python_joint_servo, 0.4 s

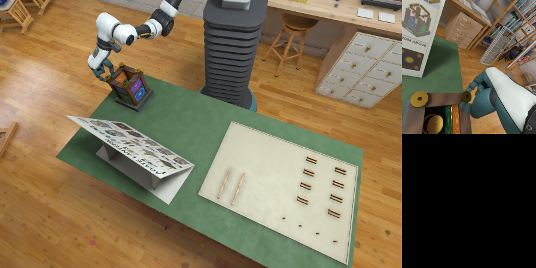R joints 39 28 81 3 -88 34, 568 -494 174, 1 0 -100, 73 -69 1, 14, tips 15 25 125, 15 64 126, 7 45 70, -10 41 62, -21 40 56. Torso joints 352. Base. Camera 1091 93 823, -45 -14 -88, -23 97 -4
arm.servo_j([0.675, 0.491, 1.418, 0.057, -1.532, 0.586])
arm.gripper.move(0.014)
arm.move_thumb(0.015, 0.025, 0.125)
arm.move_index(0.015, 0.064, 0.126)
arm.move_middle(0.007, 0.045, 0.070)
arm.move_ring(-0.010, 0.041, 0.062)
arm.move_little(-0.021, 0.040, 0.056)
torso.move(0.352)
base.move(0.000, 0.000, 0.000)

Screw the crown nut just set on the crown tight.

arm.servo_j([0.675, 0.490, 1.417, 0.057, -1.533, 0.586])
arm.gripper.move(0.009)
arm.move_thumb(-0.001, 0.029, 0.124)
arm.move_index(0.031, 0.059, 0.126)
arm.move_middle(0.007, 0.045, 0.069)
